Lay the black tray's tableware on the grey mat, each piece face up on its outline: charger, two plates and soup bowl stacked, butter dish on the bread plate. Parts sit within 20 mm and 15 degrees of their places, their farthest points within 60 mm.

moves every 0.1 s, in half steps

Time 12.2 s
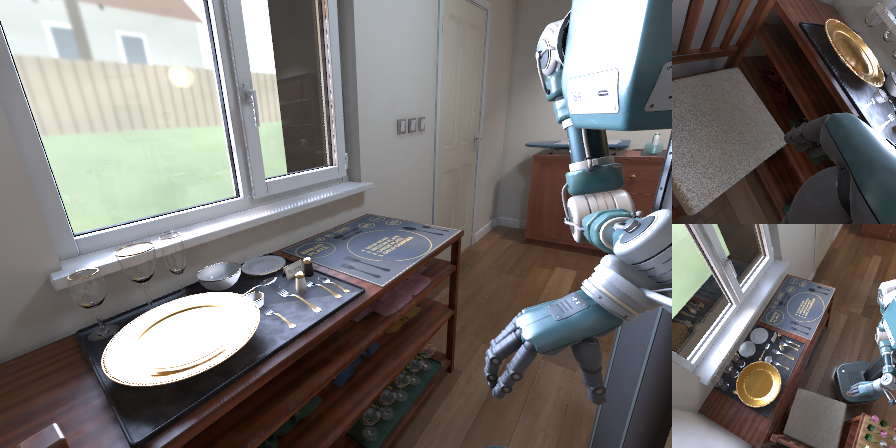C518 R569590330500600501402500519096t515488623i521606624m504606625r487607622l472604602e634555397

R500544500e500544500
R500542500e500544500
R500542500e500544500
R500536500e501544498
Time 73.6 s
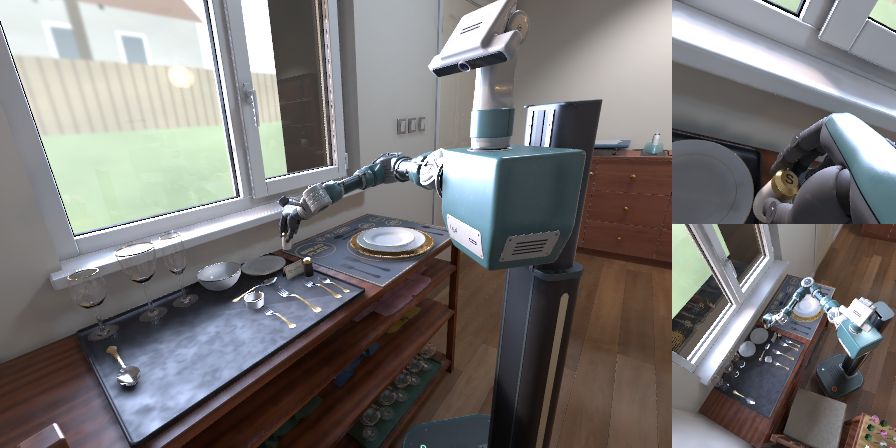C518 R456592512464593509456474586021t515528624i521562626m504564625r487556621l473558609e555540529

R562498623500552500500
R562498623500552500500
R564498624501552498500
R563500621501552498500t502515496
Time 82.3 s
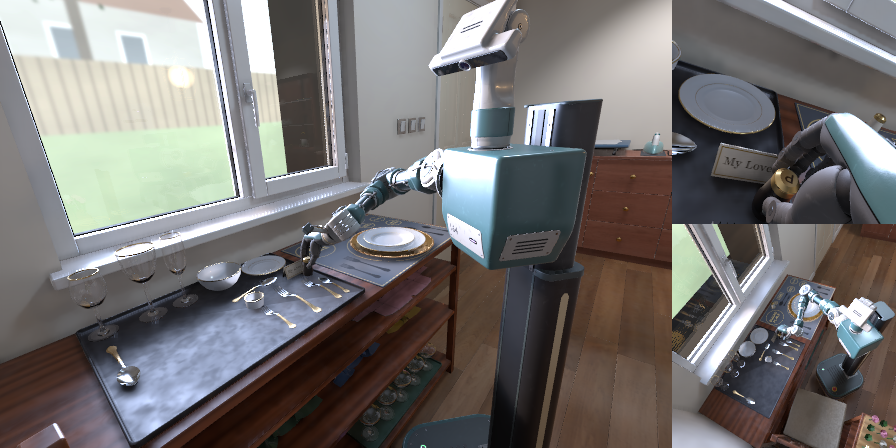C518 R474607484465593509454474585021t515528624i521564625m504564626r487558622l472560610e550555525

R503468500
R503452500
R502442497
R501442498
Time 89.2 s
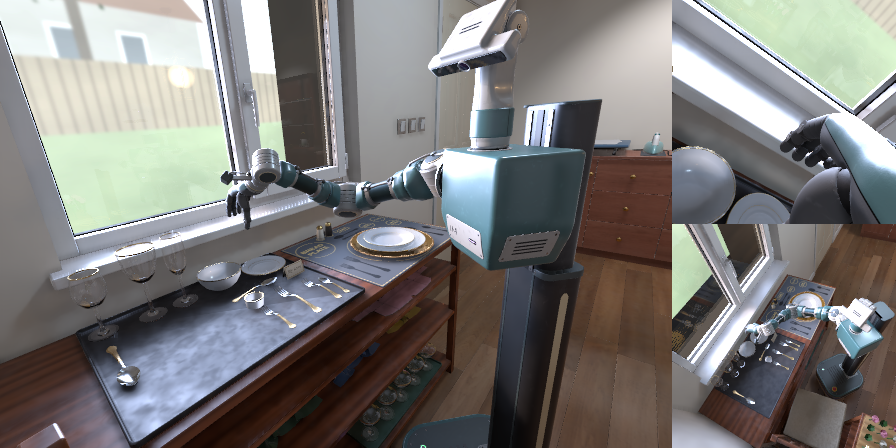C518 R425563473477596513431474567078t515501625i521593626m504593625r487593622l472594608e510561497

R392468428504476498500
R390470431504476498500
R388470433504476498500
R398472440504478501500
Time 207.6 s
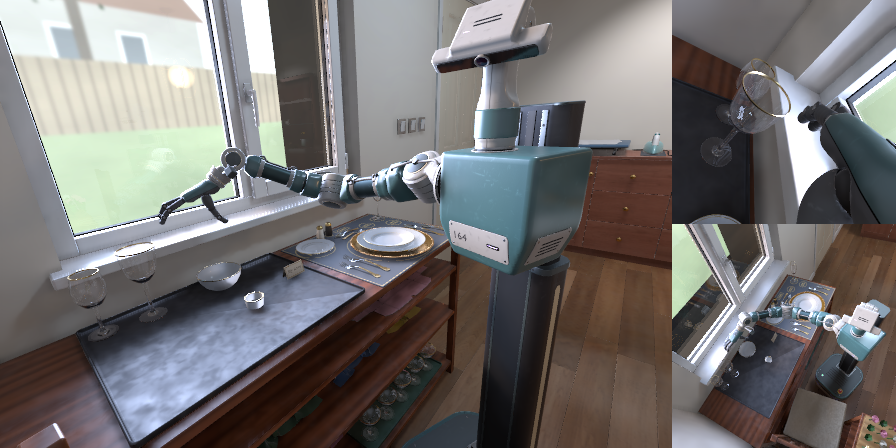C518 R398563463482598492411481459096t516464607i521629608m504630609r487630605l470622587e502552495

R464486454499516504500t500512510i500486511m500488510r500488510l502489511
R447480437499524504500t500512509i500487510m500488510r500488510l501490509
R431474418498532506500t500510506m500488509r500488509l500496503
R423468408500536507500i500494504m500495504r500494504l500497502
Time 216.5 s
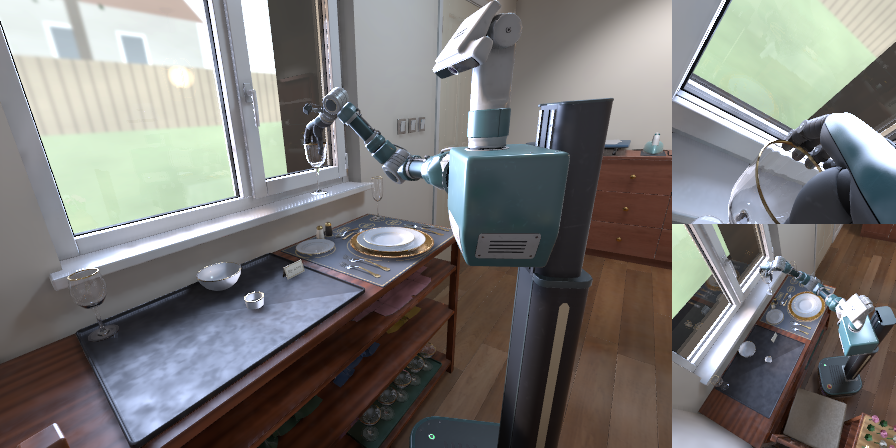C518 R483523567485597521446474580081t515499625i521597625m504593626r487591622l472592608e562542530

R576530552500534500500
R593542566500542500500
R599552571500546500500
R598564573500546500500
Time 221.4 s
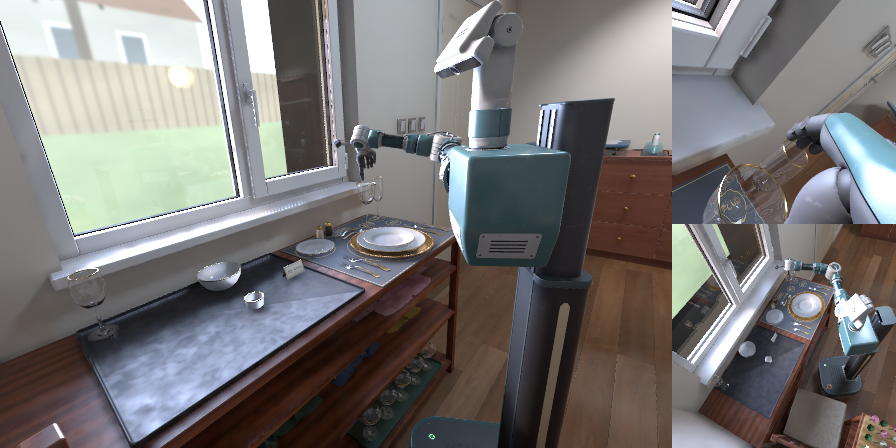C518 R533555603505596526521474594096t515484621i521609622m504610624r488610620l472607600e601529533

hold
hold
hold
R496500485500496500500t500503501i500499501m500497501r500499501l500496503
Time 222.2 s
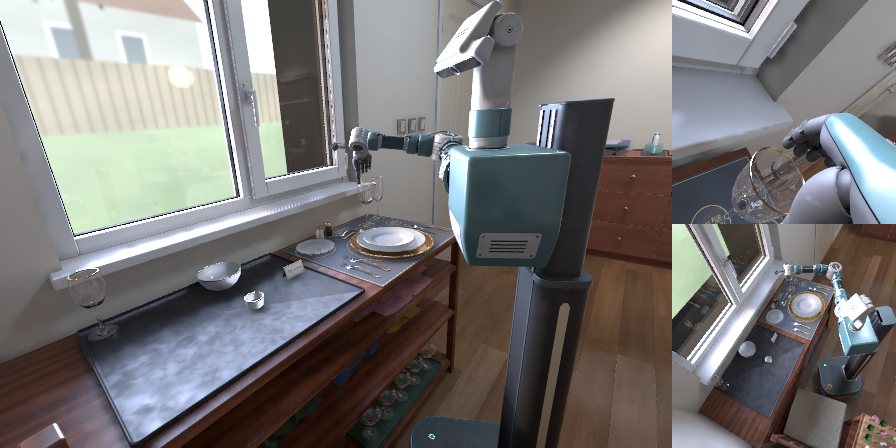C518 R526558592503597525510475596087t515496624i521598625m504598625r488599621l473596607e603528533

R440528391494470501500i500494500m500494500r500495500l500495502
R438530384493468500500t500503500i500494500m500495500r500495500
R434532382493468500500t500504500i500495500m500497500r500495500
R434532382493468500500t500504500i500496500m500497500
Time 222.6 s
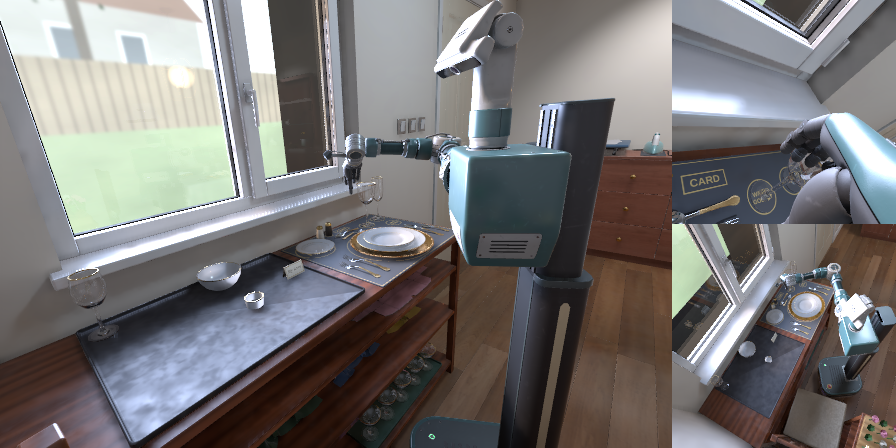C518 R513564569498598521489479597076t515500625i521591625m504591625r488591621l473590609e601530533

R435530385493468500500t500504500
R435530385494466498500t500501500i500499500m499500500
R435530385496466499500t500504500i500497500m500498500
R436530383496468499500t500501500i501500500m500499500
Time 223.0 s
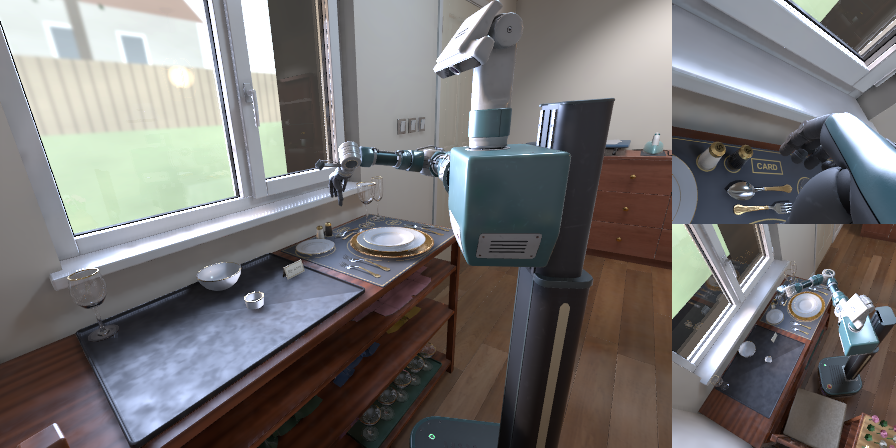C518 R502570549495598517470482594072t515502625i521589625m504590625r488590621l473590609e592541534

R436530383494468498500t500503500i500498500
R436532383494468498500t500501500i500501500m500501500
R435530385494468498500i500501500e426558484
R435530385495468497500
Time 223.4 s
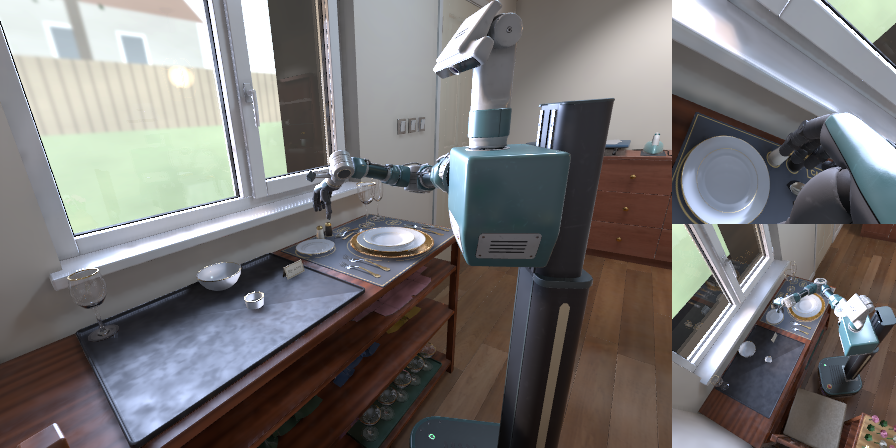C518 R487577523493599512447486584070t515505625i521589625m504589625r488590621l473590609e578554532

R435530385495468497500
R436532383495468497500
R435530385497468498500
R435530385497468498500
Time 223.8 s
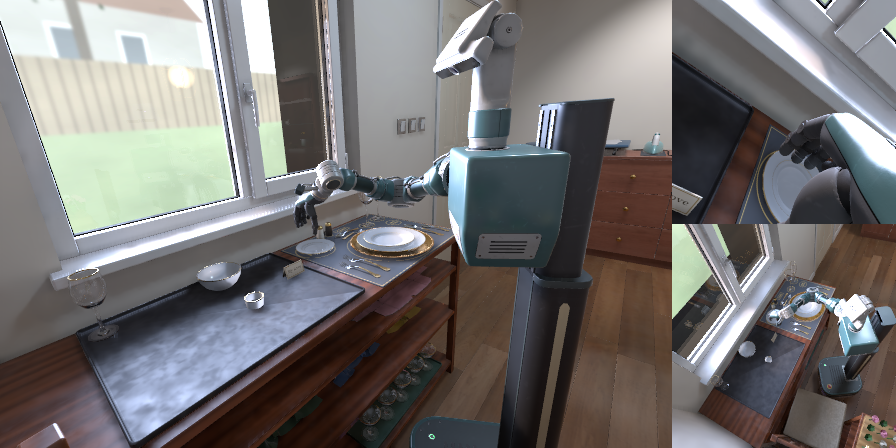C518 R473584500493599508430490570070t515505625i521589625m504589625r488590621l473590609e560565525

R435530385495468497500e427532455
R435530385495468497500e427526450
R436530383497468498500e428524446
R436532383497468498500e430524443
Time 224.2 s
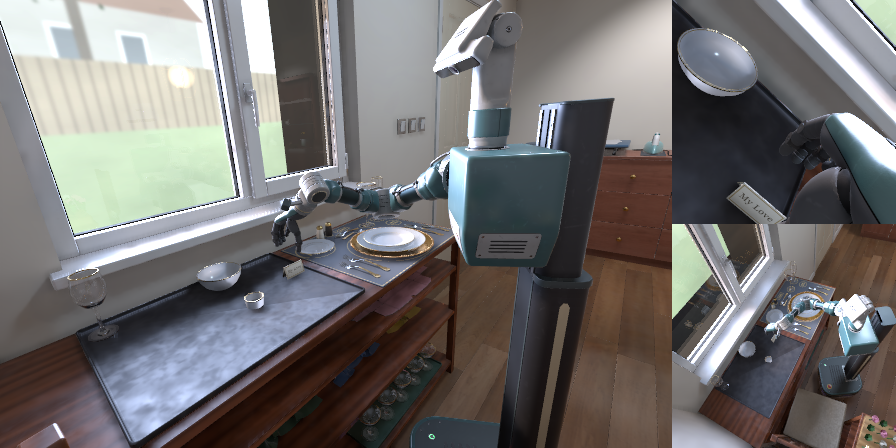C518 R460590477495600504416494553070t515505625i521589625m504589625r488590621l473590609e545571514

R435532385498468496500
R435530385498468496500
R435530385498468496500
R442526395497470498500
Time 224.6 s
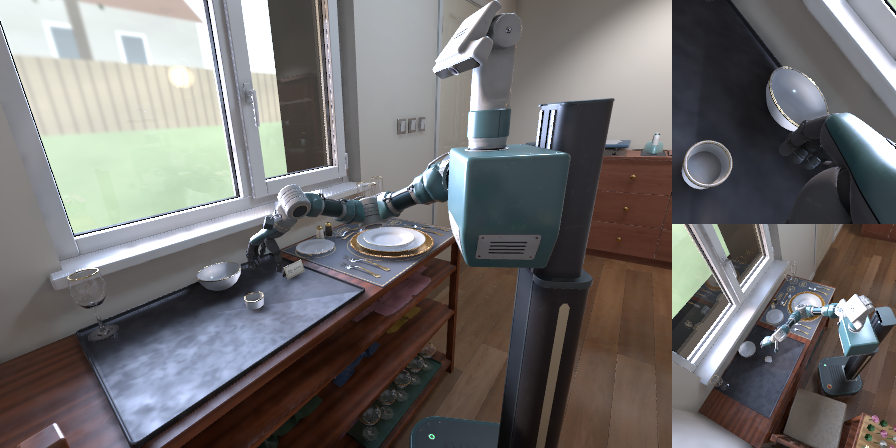C518 R446597454498600502406498533070t515505625i521589625m504589625r488590621l473590609e531574500

R451524411497474498500
R465516436498482499500
R479510458498488499500e480494476
R491504479
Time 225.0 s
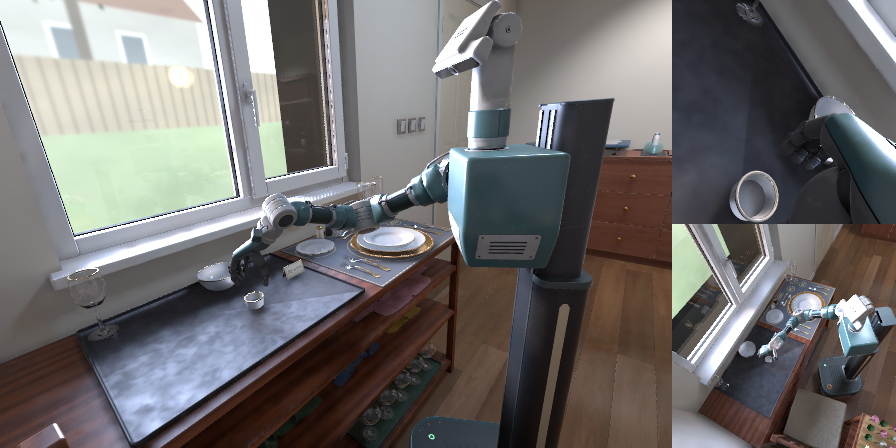C518 R440600442500600500402500522070t515505625i521589625m504589625r488590621l473590609e524575491

hold
hold
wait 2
R500518500
R500538500
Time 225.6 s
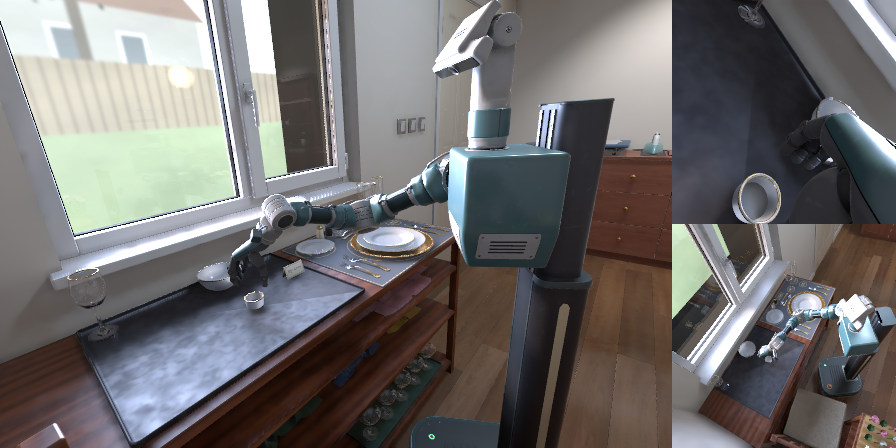C518 R439601442499600500402499522070t515505625i521589625m504589625r488590621l473590609e524575491

R501556498
R501558498
R501546498
R503530500
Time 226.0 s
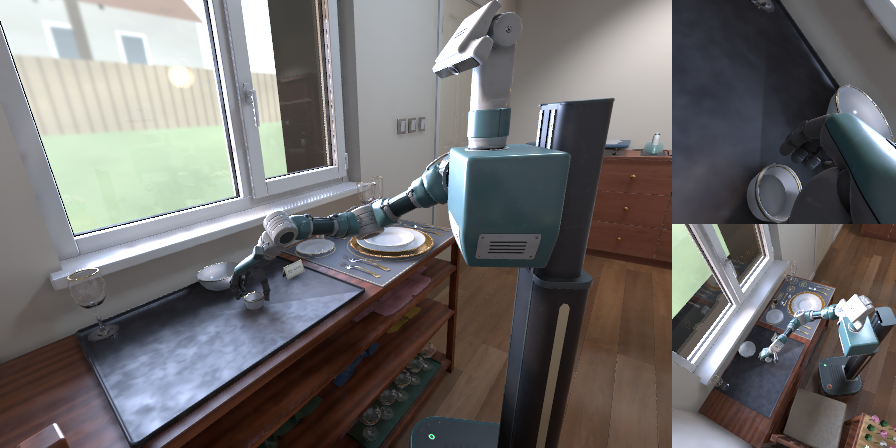C518 R439612442500600500402500522070t515505625i521589625m504589625r488590621l473590609e526579490

hold
R501504498
hold
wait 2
Rt500505500i500494500m500494500r500494500l500495500
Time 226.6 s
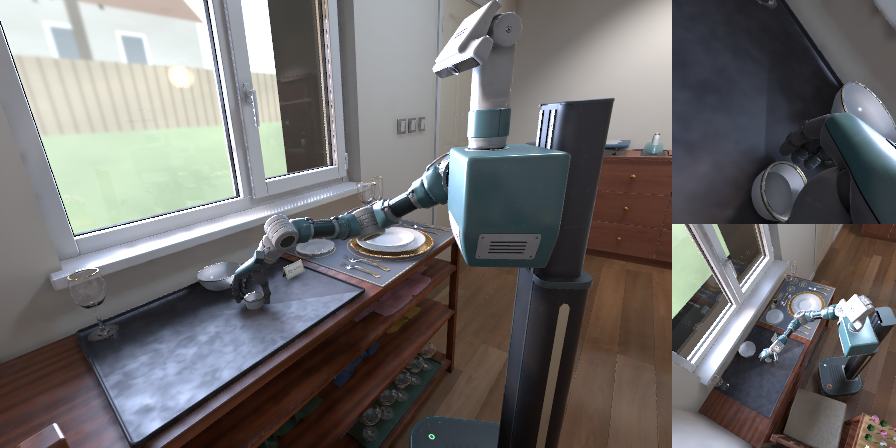C518 R439613442499600500402499522070t515505625i521589625m504589625r488590621l473590609e527580490

Rt500510500i500488500m500489500r500488500l500490500
Rt500511500i500488500m500488500r500488500l500490500
Rt500510500i500490500m500489500r500490500
Rt500503500i500495500m500495500r500495500l499500499
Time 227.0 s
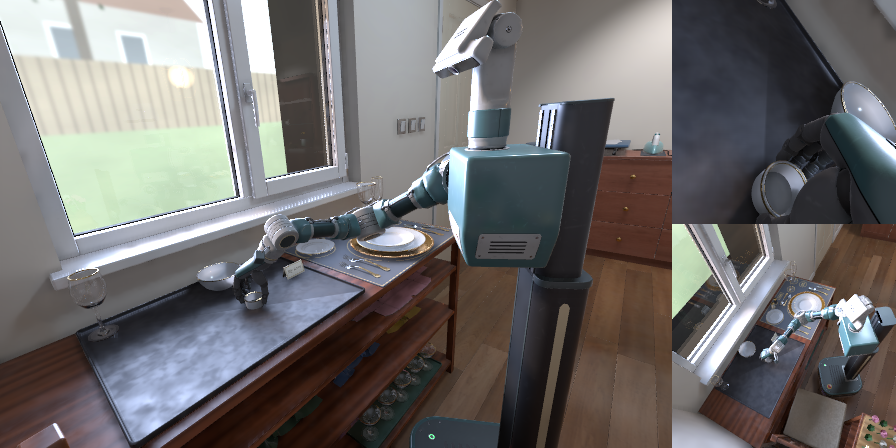C518 R439613442499600500402499522047t515515625i521576625m504577625r488577621l473579609e527580490

Rt500499500i500499500m500500499r500495500l499496500
Rt500504499i500499499m500500499l500495500
Rt500510498i500497499m500499499
Rt500511499i500496500m500497500
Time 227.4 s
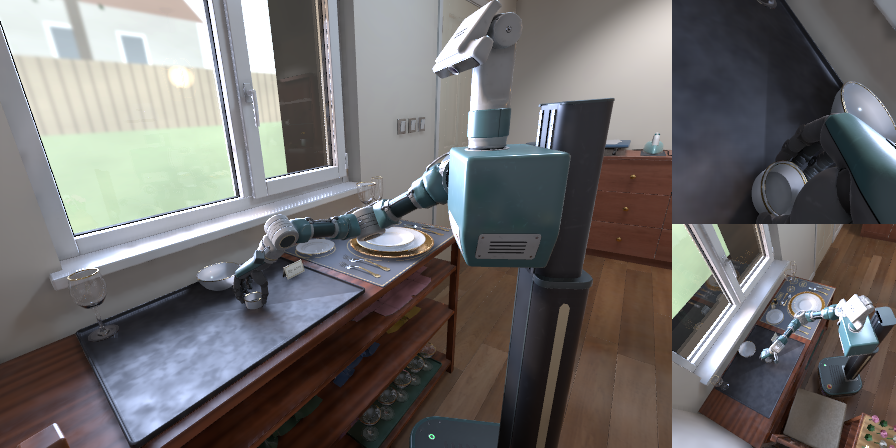C518 R439613442499600500402500522046t516516624i521576625m504577625r488572621l473574609e527580490

Rt500509499i500495500
R501496498t500510499i500492499m500494499r500497500l500498500
R501492498t500510499m500493499l500497500
R501480498t500511499
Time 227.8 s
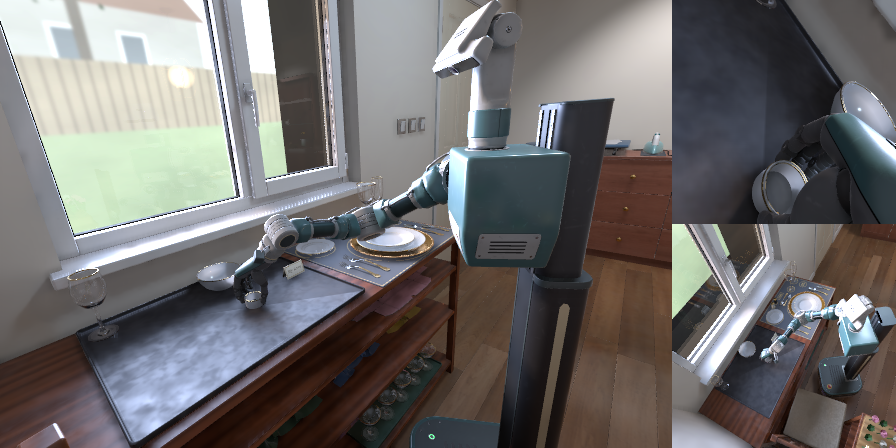C518 R439613442500600500402500522045t515516624i521575625m504577625r488571621l473572609e527580490

R502466497
R502452497
R501442498
R501442498
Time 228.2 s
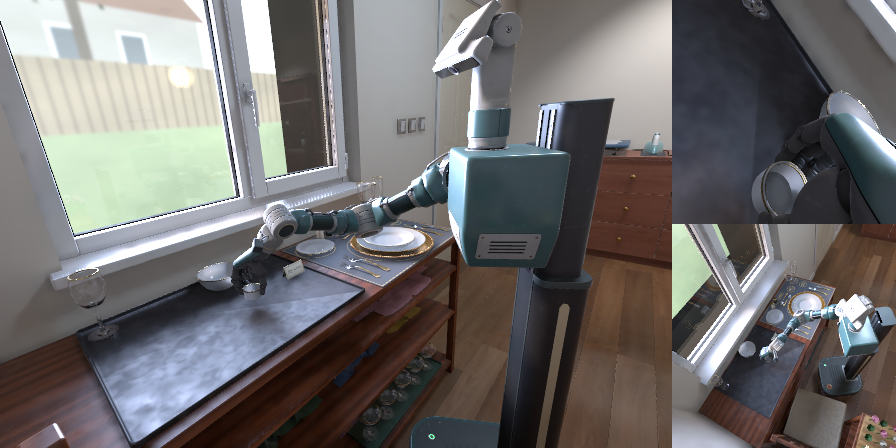C518 R439605442499600500402499522044t515516625i521574625m504576625r488570621l473571609e525577490

R501454498
R502472497
hold
hold
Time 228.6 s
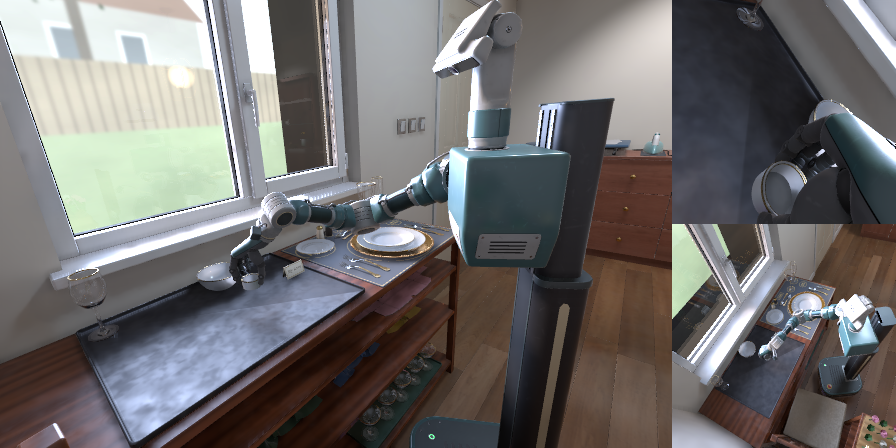C518 R439598442499600500402499522044t515516625i521574625m504576625r488570621l473571609e523575490

hold
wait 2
R506498512e505494513
R513496529502502501500e513492527
R524494559502506501500
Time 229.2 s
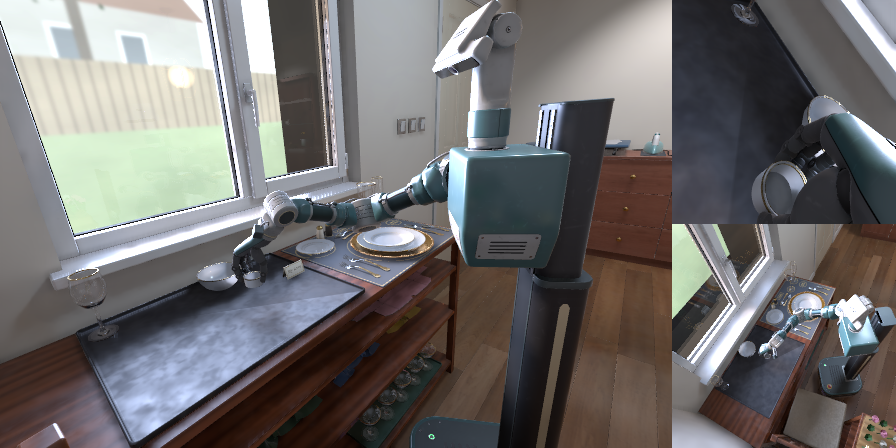C518 R441598446499600501403499522044t515516625i521574625m504576625r488570621l473571609e524574493

R533494580500508500500
R543494605498508499500
R548494618500508500500
R551494628501510498500
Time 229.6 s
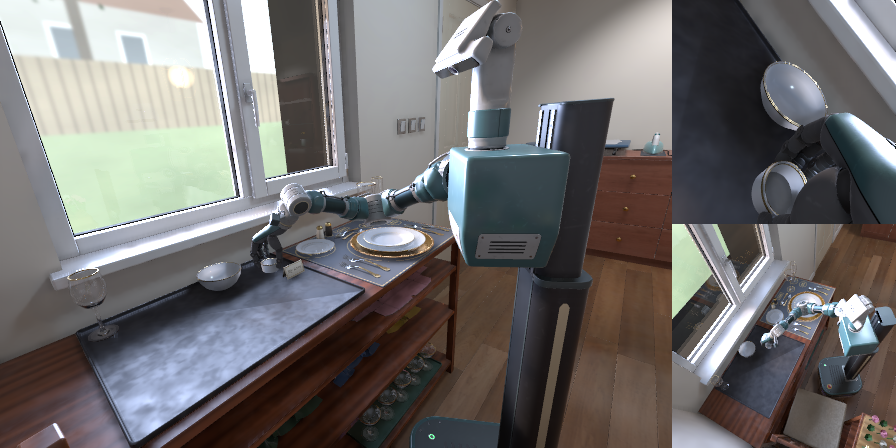C518 R449597468499600500404499528044t515516625i521574625m504576625r488570621l473571609e536574506

R551494628501510498500e583478574
R550496626500510500500e586472569
R550496626500510500500
R551500628500512500500
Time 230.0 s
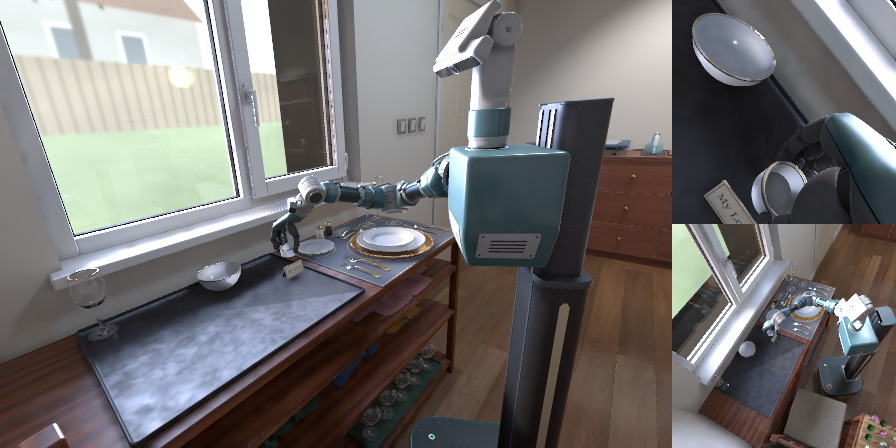C518 R459597494499600500406499535044t515516625i521574625m504576625r488570621l473571609e553569520

R551500628501510498500
R551500628501510498500
R551498625500510500500
R549502621502510501500
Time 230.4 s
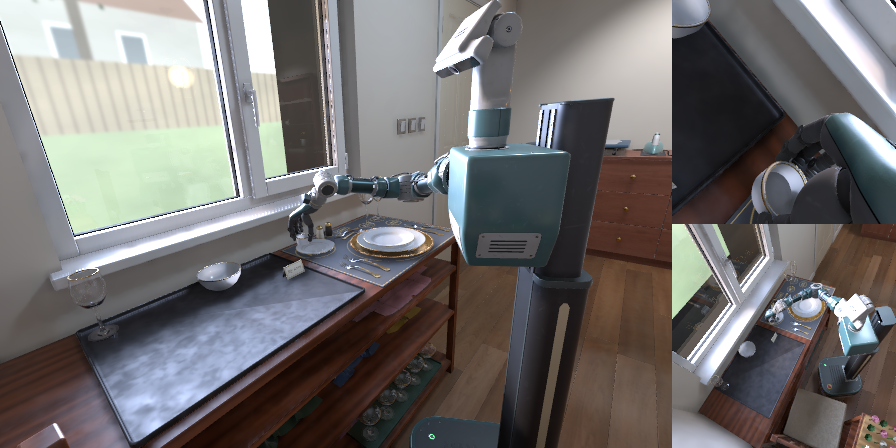C518 R469597519499600500409499542044t515516625i521574625m504576625r488570621l473571609e570562528

R545508613502510501500
R536524590500508500500
R526538563500506500500
R516550533t501513498i499494499m501495499
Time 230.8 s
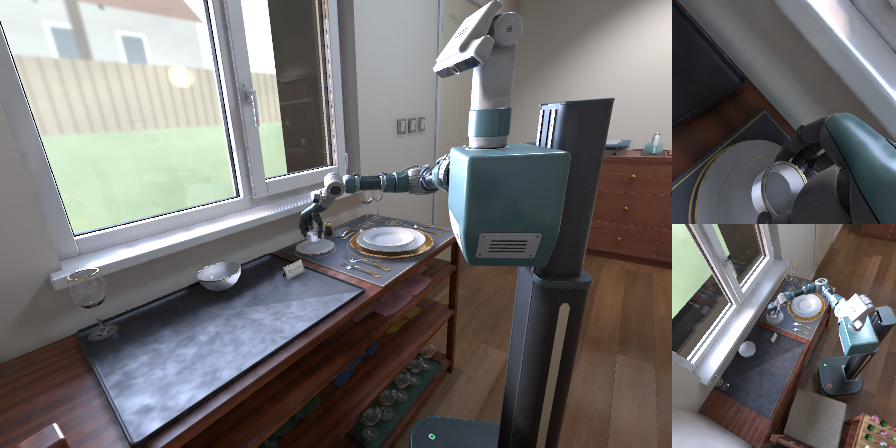C518 R476602536499600500411499546044t515516625i521574625m504576625r488570621l473571609e581556531

R508550516e507502500
R503544502
R501532498
R501520496
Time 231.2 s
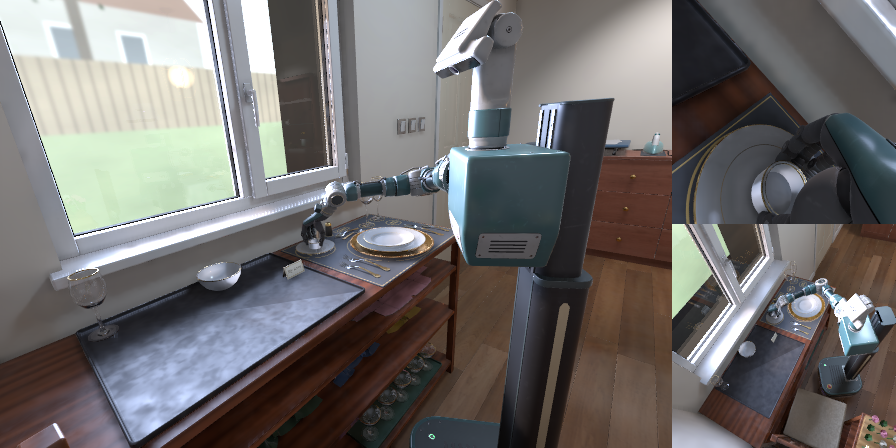C518 R476611538499600500411499546044t516516625i521574625m504576625r488570621l473571609e581557531

R501510496
R501502498
hold
hold
hold
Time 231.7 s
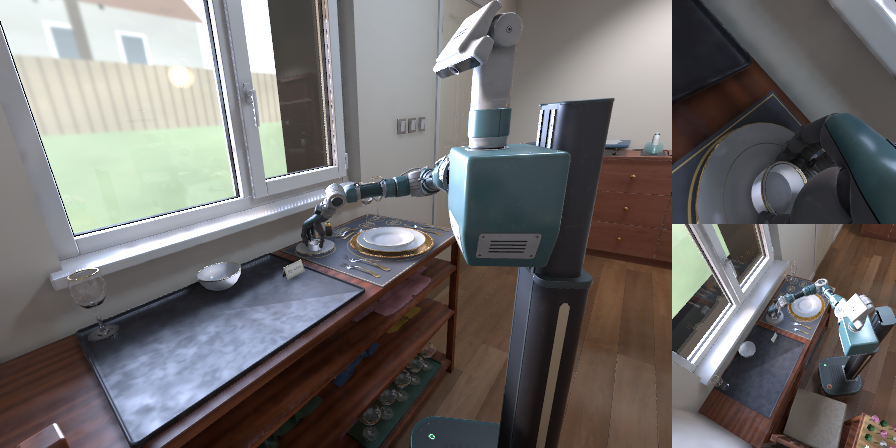C518 R476612538499600501411499546044t516516625i521574625m504576625r488570621l473571609e581558531

Rt500509499i500495500m500496500
Rt500503500i500498500m500499500
Rt500499500i500501500m500501500r500501500l500501500
Rt500499500r500502500l500502500
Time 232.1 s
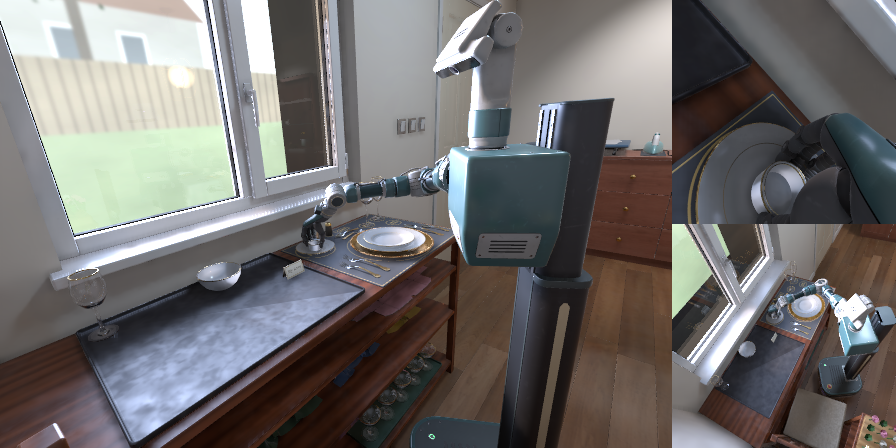C518 R476612538499600501411499546047t516514625i521575625m504577626r488570622l473571609e581558531

Rt500498500i500502500m500502500r500503500l500503500
Rt500498500i500502500m500503500r500503500l500503500
Rt500495500i500506500m500506500r500507500l500507500
Rt500492500i500510500m500508500r500514500l501513500
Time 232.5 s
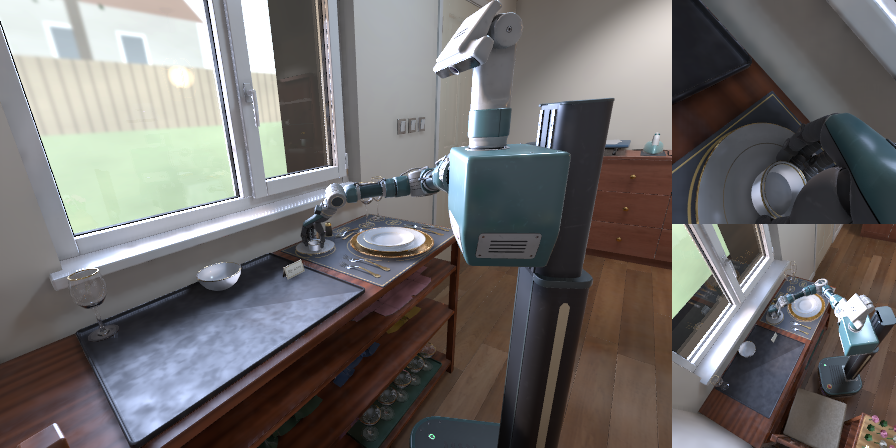C518 R476612538499600501411499546055t516511625i521580625m504582626r488576622l472577609e581558531

Rt499494500r500513500
hold
Rl500502500
Rl499502500
R502496497l499502500
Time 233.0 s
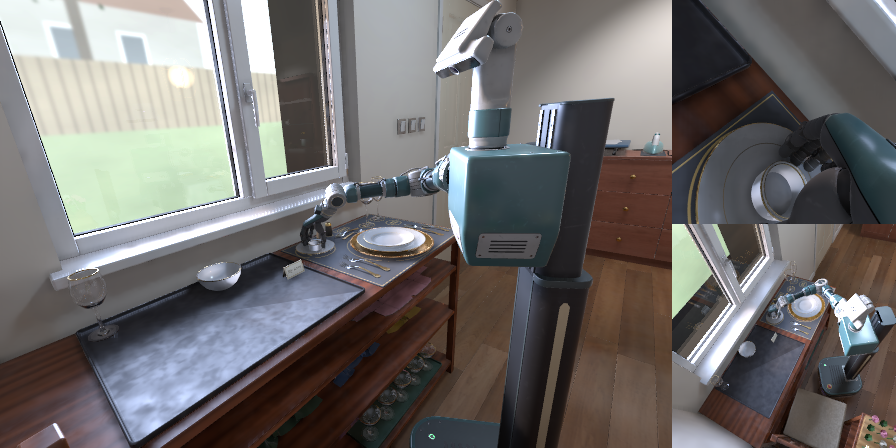C518 R476612538499600501411499546065t515506625i521586625m504586626r488587622l473588609e581558531

R502488497t500501500
R501474498
R501454498
R501440498
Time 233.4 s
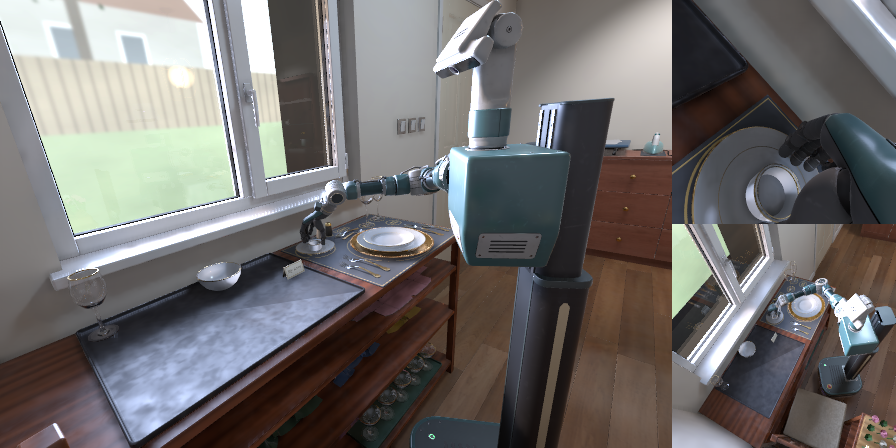C518 R476607538499600501411499546065t515507625i521587625m504586626r488587622l472589609e582556532

R502444497
R501456498
R501476498
R501490498
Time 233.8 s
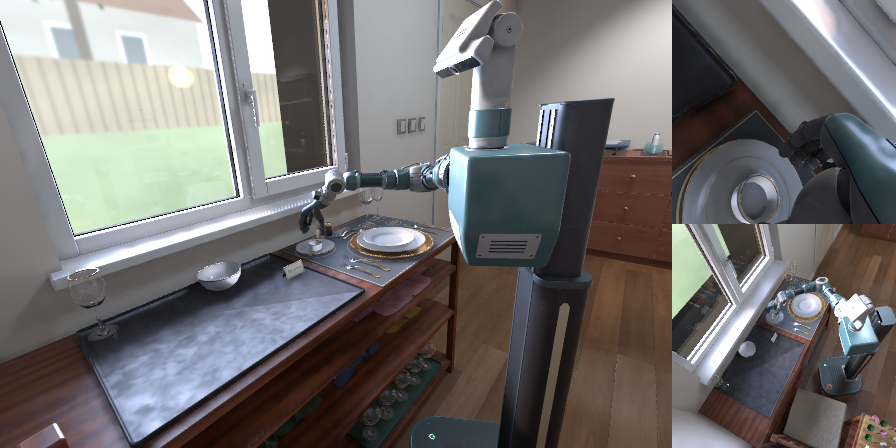C518 R476599538499600501411499546065t515507625i521587625m504586626r488587622l472589609e581554532

hold
hold
R497498483502502501500t500504500i500494500m500494500r500494500l500496500
R493496465500504503500t500510500i500489500m500489500r500489500l500491500
R485494438502506504500t500511500i500488500m500488500r500488500l500490500
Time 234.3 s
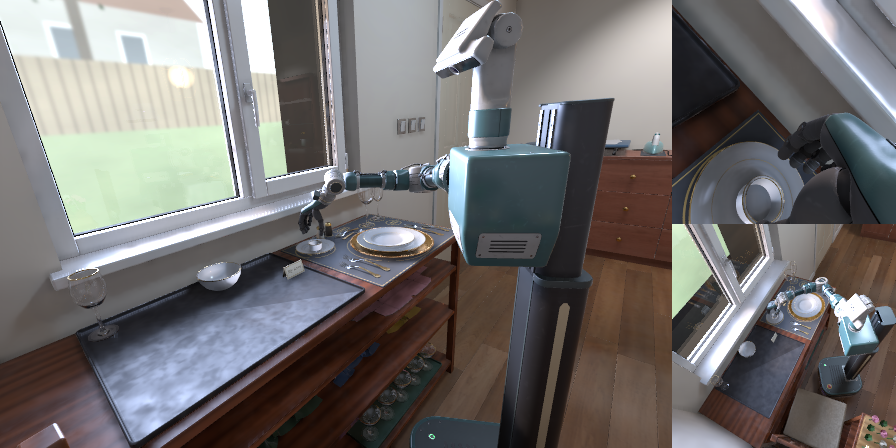C518 R475598535499600501412498547056t515510625i521581625m504581626r488582622l472584610e581555532

R479494416504508508500t500510500i500489500m500489500r500489500l500490499
R470494390506512509500t500509500i500495500m500494500r500495500l500496500
R466492375507514510500t500503500i500496500r500496500l500496500
R464492368507514510500t500504500l500497500e421554466
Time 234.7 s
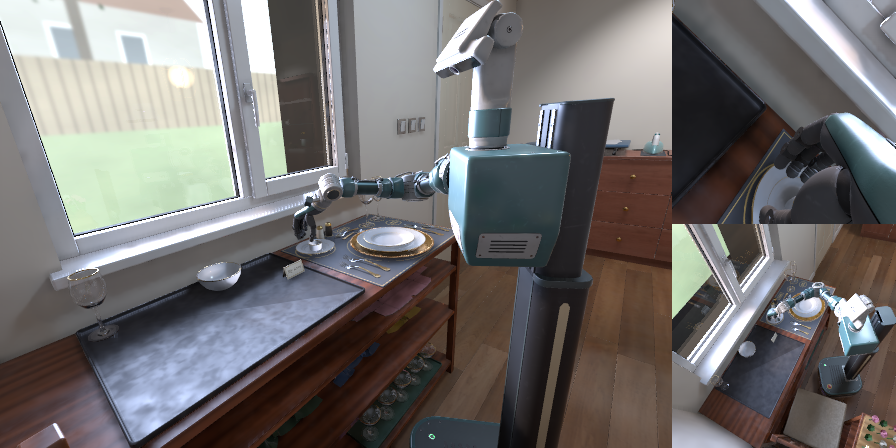C518 R470597516493600505416492554035t515521625i521572625m504571626r488572622l472576609e572563528

R465492370507514510500t500503499i500497499m500498499e414548458
R469492382506512509500t500502500i500499500m500499500e416546452
R474492398504510508500e426542449
R482496426504508505500i500501500e445528460
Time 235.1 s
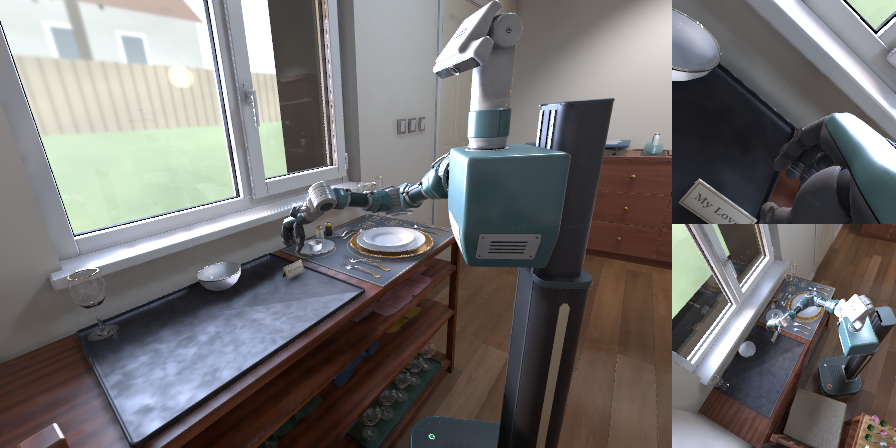C518 R463596492487599510422484560031t515523625i521570625m504570626r488571622l472573609e555573519

R489496450i500501500
R496498475502502501500
hold
hold
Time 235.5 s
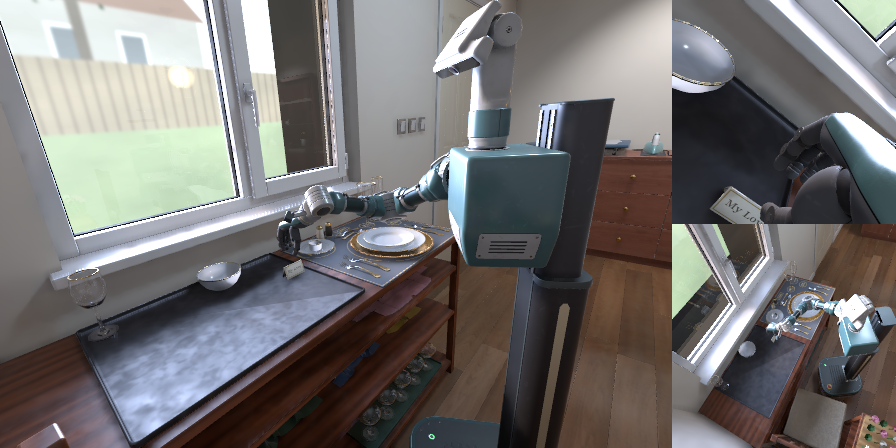C518 R461596486486598511424482562032t515523625i521570625m504570626r488571622l472573609e550575515

hold
hold
R501514498
R501530498
R501550498500502500500
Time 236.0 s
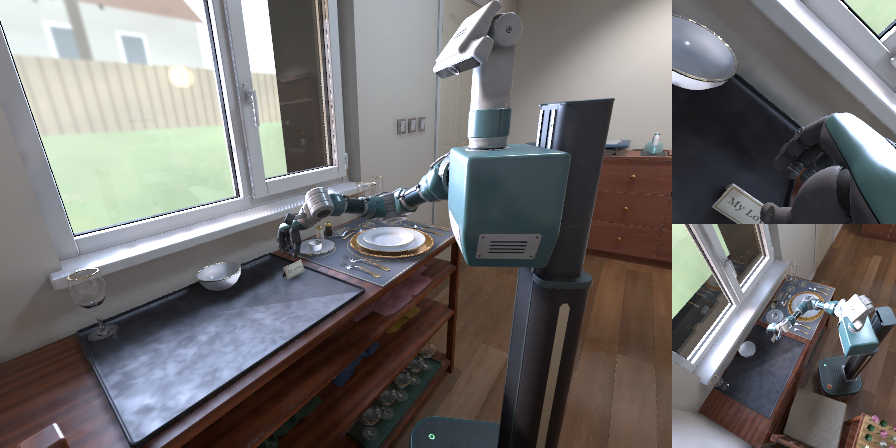C518 R461598486486598511424482562032t515523625i521570625m504570626r488571622l472573609e551576515

R500558497
R501556496
R502544497
R501530498
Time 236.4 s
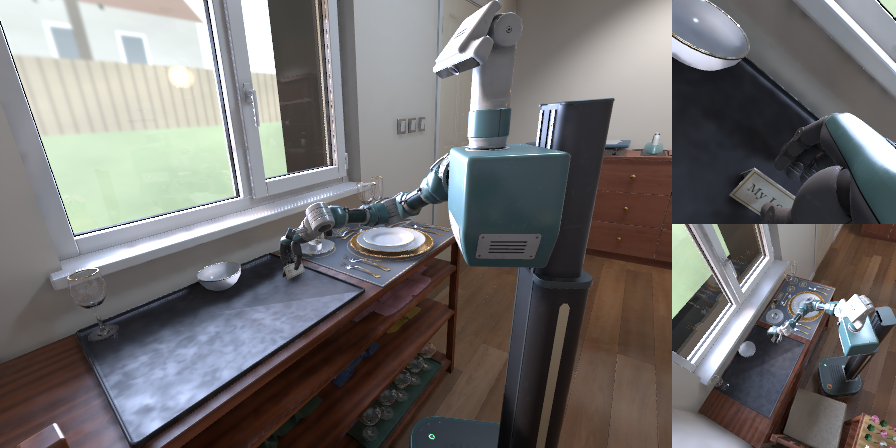C518 R461609486486598511424482563032t515523625i521570625m504570626r488571622l472573609e553580514

R501518498
hold
hold
hold
Rt500504500i500498500m500496500r500497500l500497500
